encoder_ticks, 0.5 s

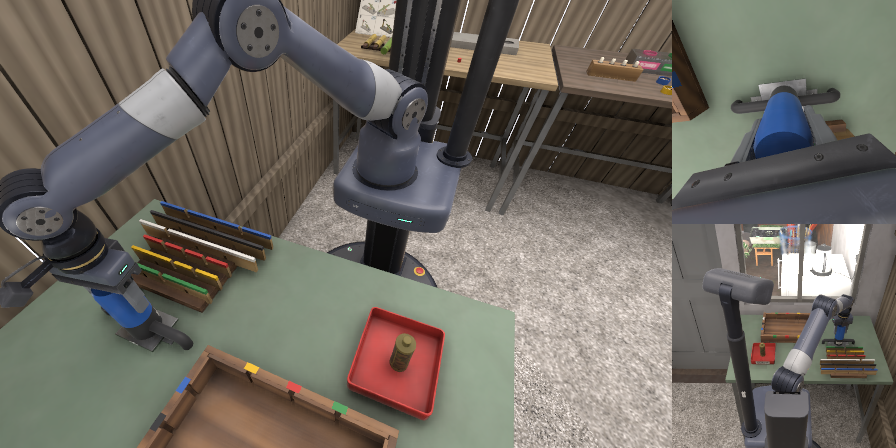R joints 30 62 49 0 69 139, 589 -309 100, 1 0 -100, 18 -98 0, 55. Torso joints 539. Base. Camera 715 136 590, -64 -26 -72, -38 92 0
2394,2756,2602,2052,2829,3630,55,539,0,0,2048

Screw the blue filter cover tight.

2395,2756,2605,2052,2826,3656,67,539,0,0,2048
